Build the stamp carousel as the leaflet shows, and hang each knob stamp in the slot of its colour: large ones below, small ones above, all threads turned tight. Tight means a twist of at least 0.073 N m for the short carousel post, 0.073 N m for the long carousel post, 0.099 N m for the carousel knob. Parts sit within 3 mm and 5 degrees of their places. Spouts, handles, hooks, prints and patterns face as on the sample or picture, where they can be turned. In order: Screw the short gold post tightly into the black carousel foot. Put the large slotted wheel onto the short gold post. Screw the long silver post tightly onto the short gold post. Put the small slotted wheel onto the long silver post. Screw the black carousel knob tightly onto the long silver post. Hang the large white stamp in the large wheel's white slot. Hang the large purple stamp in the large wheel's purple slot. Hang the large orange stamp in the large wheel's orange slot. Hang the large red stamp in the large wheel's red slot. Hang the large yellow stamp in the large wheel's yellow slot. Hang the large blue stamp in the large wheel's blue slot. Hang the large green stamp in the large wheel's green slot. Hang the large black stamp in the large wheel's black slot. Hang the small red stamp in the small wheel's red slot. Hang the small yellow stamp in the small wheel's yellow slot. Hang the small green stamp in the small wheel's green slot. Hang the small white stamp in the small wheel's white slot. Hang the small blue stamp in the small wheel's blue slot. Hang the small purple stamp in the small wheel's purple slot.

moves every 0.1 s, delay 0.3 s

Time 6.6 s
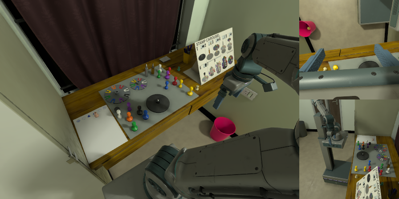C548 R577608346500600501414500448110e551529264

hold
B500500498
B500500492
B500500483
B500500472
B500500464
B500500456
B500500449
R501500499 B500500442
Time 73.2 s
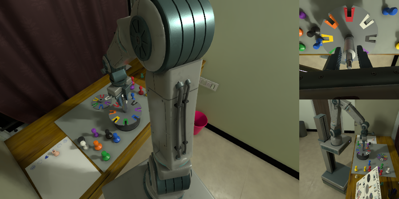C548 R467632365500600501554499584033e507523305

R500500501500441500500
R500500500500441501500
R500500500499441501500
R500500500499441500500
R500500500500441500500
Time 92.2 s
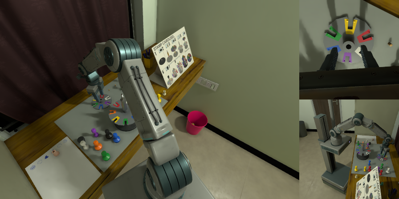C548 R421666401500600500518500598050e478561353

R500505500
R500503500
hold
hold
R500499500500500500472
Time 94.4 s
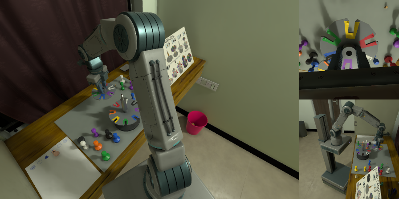C548 R440629386500600501532500595028e496533328

R544467467499506499500
R545479467499506499500
R536494474499505500500
R523506483499503500500
R511516492
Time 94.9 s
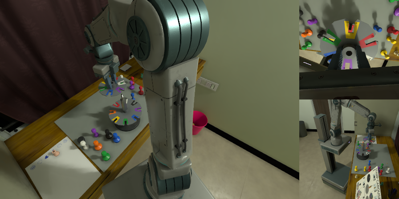C548 R460609370500600501543499590028e507522301

R504518498
R501512500
hold
R500500500
hold
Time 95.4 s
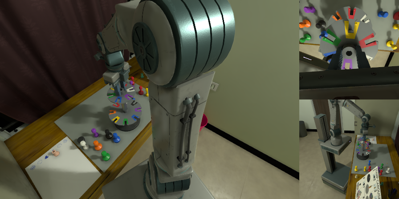C548 R467615365500600500545500589028e508521296

R500500500500501500500
R500502500
R500504501501501500500
R500505500
R500505500
R500505500
R500506500
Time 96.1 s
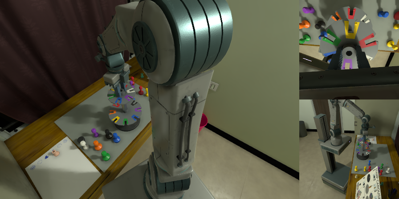C548 R467616365500600501546499589028e508521297

R500506500
R500505500
R500505500
R500506500
R500506500
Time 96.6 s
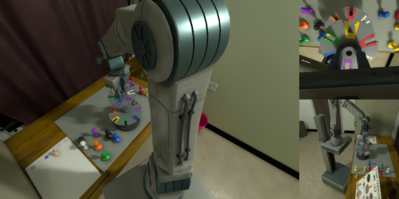C548 R467619365500600501546499589028e508521298

R500506500
R500505500
R500505500
R500505500
R500506500
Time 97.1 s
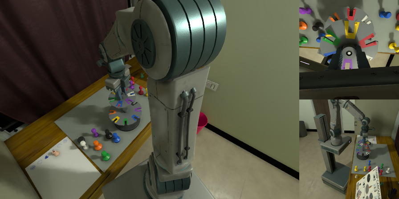C548 R467622365500600501546499589028e508521300

R500506500
R500505500500500500514
R500503500
hold
hold
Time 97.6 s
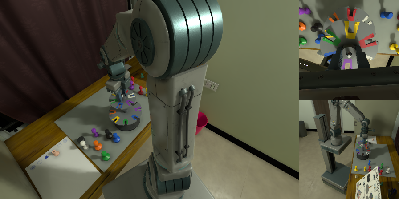C548 R467625365500600501546499589028e507522301

hold
hold
R500491500499500500500
R500482500499499500506
R498477499499493500500
R494479498500484500500
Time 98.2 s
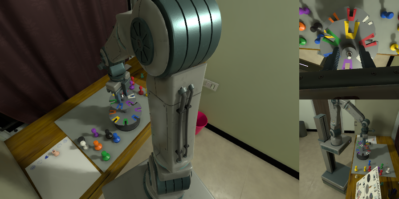C548 R466623365500600500546500589042e507522301

R482487495500473500500
R471498490500464501500
R463510484499454500500
R460519479499448500500
R460525477499445501500e491505521
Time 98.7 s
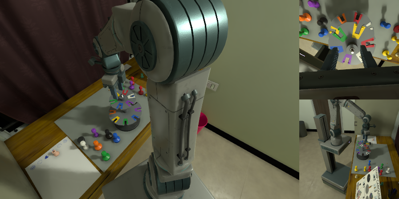C548 R460617363500600500513500599048e507521299

R462529476500444501500e491507525
R465531477500444501500
R466533477499444501500
R466534477499444501500
R466534477500444501500
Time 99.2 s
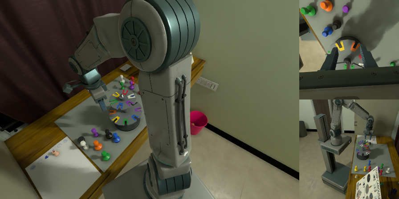C548 R440629352500600500426500567048e502524310

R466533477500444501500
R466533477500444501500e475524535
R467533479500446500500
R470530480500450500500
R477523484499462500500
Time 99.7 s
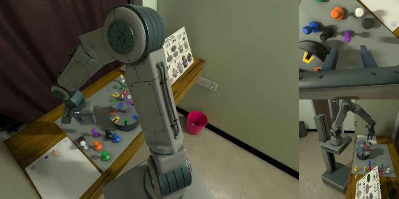C548 R422647340500600500404500474048e490534327

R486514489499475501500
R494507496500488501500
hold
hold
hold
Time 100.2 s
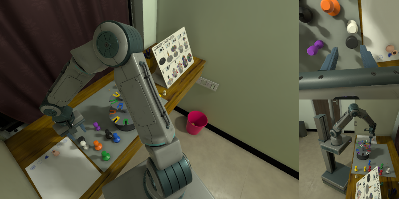C548 R412657333500600499435500424048e480543335

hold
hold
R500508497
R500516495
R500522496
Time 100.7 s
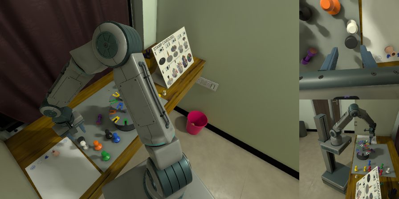C548 R412657333500600500435500424048e480543336

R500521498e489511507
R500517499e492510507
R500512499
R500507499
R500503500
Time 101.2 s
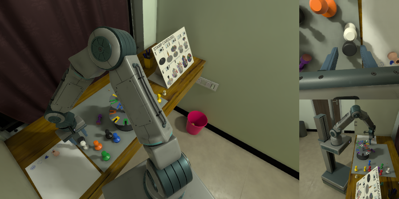C548 R412667331500600500435500424048e476547338

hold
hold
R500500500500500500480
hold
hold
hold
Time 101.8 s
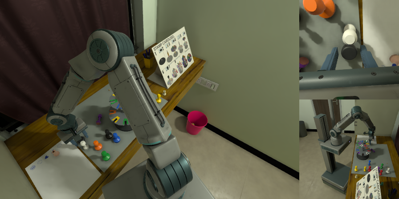C548 R412669331500600500435500424048e475548338

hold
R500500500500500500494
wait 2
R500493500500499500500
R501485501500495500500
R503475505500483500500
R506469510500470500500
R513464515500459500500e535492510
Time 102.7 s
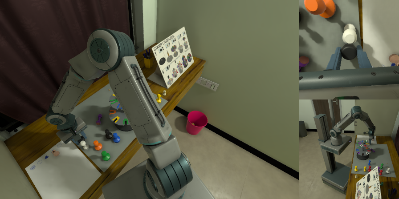C548 R412666331500600500437500422032e476547338

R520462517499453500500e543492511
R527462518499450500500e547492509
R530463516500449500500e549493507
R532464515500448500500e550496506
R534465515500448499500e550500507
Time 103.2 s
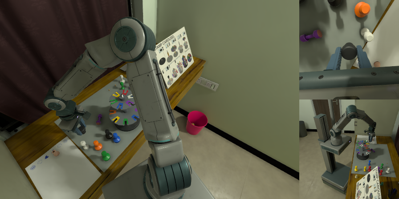C548 R420648338500600500503500400032e495542341

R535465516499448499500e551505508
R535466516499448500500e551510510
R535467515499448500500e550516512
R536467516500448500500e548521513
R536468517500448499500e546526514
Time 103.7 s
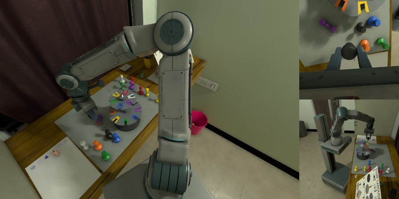C548 R437629346500600500581500441032e521543345

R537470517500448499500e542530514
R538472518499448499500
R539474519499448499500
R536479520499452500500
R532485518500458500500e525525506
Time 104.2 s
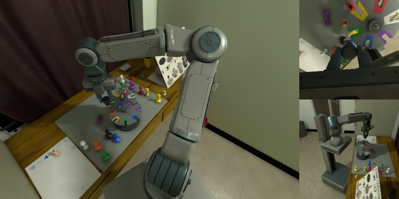C548 R456613355500600500596500529032e544556351

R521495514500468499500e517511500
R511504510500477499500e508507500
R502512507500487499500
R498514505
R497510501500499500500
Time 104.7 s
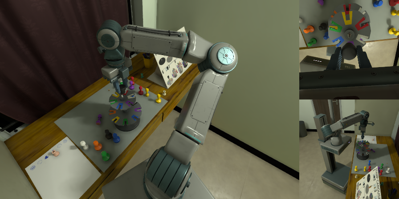C548 R470607363500600500558500582032e556567354

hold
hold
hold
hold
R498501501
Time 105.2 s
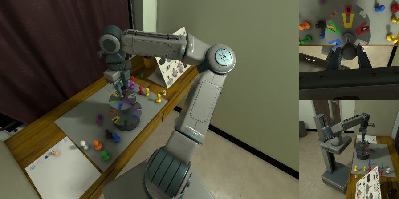C548 R469611364500600500554500584032e555569355

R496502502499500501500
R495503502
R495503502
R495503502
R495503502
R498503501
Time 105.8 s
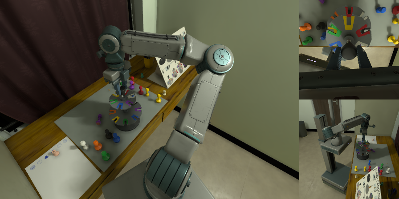C548 R467612365499600499554501584032e554569356

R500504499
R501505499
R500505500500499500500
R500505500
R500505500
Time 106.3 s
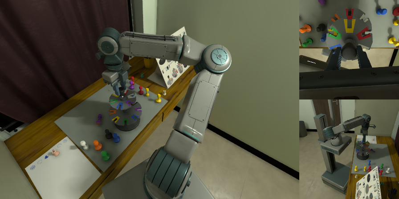C548 R466614365499600499554501584032e553570357

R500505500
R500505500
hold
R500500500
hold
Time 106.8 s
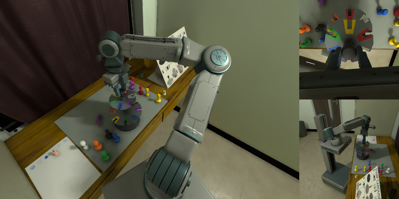C548 R466616365499600500553501585032e553571357

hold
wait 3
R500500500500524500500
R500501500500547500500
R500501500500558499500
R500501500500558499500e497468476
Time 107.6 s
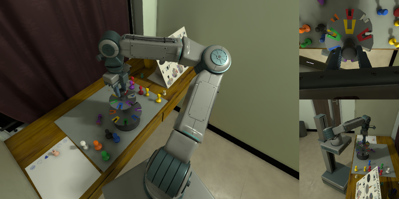C548 R466616365499600499555501584032e554569356

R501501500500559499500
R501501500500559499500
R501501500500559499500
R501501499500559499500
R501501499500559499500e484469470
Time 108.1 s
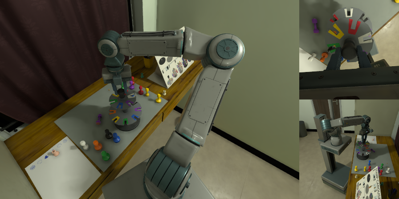C548 R466616365499600500600501497032e552552343

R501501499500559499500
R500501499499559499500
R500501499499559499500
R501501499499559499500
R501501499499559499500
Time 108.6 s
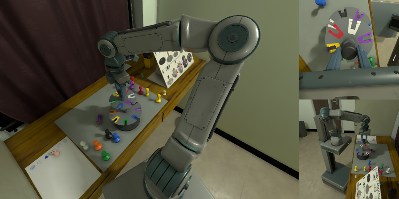C548 R466616365499600500538501407032e543536327

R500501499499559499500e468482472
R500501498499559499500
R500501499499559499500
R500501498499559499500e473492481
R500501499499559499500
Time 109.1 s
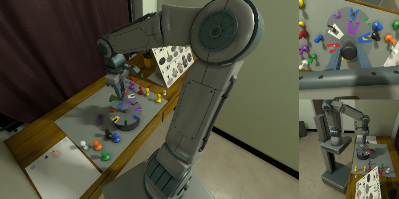C548 R467616365499600501439500421032e528525310

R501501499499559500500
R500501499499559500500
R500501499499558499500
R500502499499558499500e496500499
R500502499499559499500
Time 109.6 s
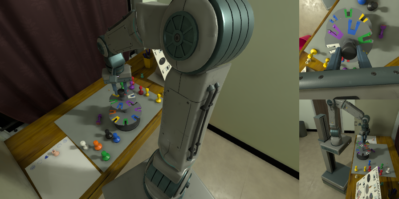C548 R467616365499600500400499504032e516521301

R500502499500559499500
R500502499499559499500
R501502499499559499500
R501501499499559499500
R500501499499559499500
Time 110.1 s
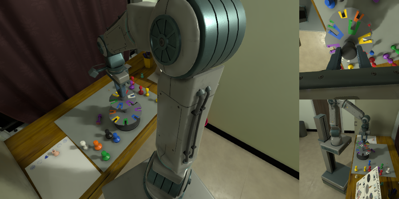C548 R466616365499600500462499593032e513521300

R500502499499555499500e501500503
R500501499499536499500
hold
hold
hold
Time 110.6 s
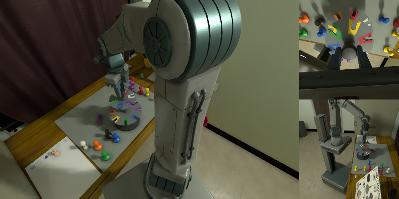C548 R466616365499600501549500587032e512521299

R501501499499500500510
R500501499499500500509
hold
R500500500
R500500500500487500500
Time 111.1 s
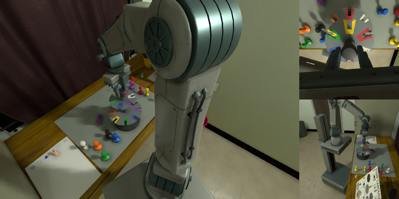C548 R467616365499600500554500584042e512521299

R500500500500465500500
R500500500500448500500
R501500500500441501500
R501500500500441501500e505500503
R500500500500441501500
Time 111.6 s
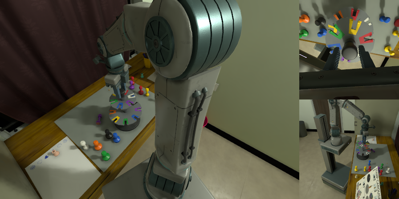C548 R466616365500600500515500599041e512521299

R500500500500441500500
R500500500500440500500
R500500500500441500500e507502506
R500500500499441501500
R501500500499441501500
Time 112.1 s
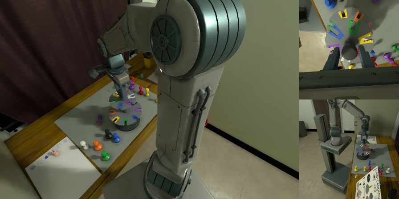C548 R467617365500600500422500562041e514521300

R500500500500441500500e512502509
R500500500500441500500
R500500501500441501500e521506516
R500500500500441501500
R500500499500441500500e529511524
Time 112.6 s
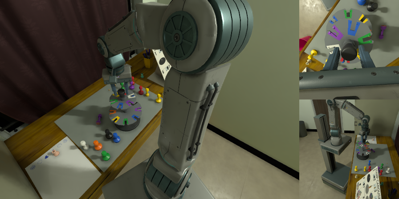C548 R467617365500600500407500463041e520522305

R500500500500441500500
R500500501500441500500
R500500501500441501500
R500500500500441500500
R500500500499441500500
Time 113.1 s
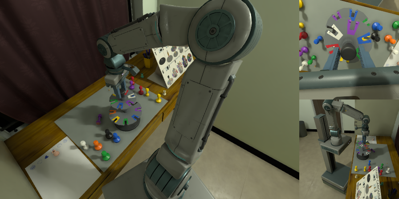C548 R467616365500600500485500401041e535529317

R500500500500441500500e524530536
R500500500500441500500
R500501500500442500500
R500500500500442500500
R500500500500441500500
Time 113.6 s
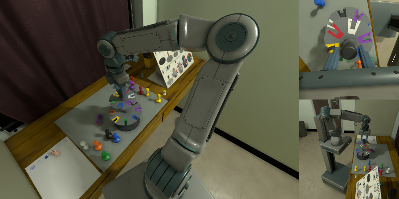C548 R467616365500600500585500447041e548542334

R500500500500441500500
R499501500499441500500
R499500500499441500500e504536528
R500500500500441500500
R501500500500454500500
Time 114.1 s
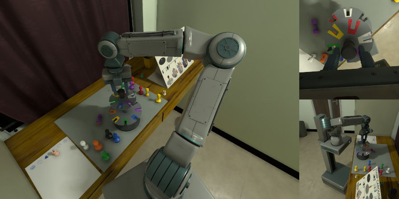C548 R466617365500600500593500537041e553559349

R500500500500476500500
hold
R500500500
hold
R500500500500500500489
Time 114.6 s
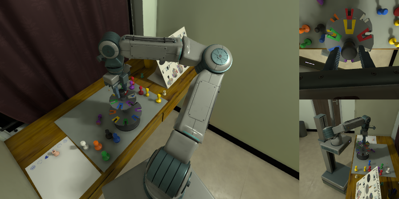C548 R467617365500600500553500585041e554570357

hold
R500500500
hold
R500500500500513500497
R500500500500535500500
R500500500500552500500e500473480
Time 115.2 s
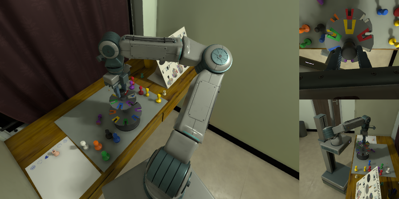C548 R467617365500600500553500585033e554570356

R500500500500558500500
R500500500500559500500
R500500499500559500500
R500500499500559499500
R500500500500559499500e487469472
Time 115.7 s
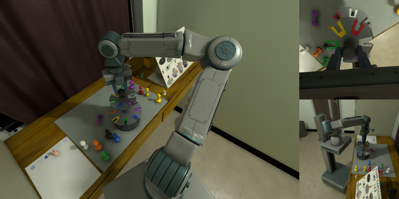C548 R466616365499600500598501518033e553556347

R500500500500559499500
R501500499500559500500
R501500499500559499500
R500500499500559499500
R500501499500559499500
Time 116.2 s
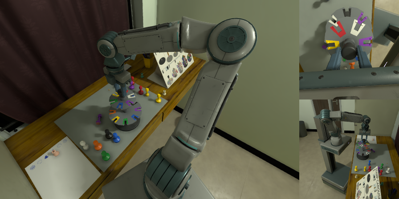C548 R466616365499600500564500424033e546539331

R501501499500559499500e471478470
R501501499499559499500
R500501499499559499500
R500501499500558499500
R500501499500558499500e472490478
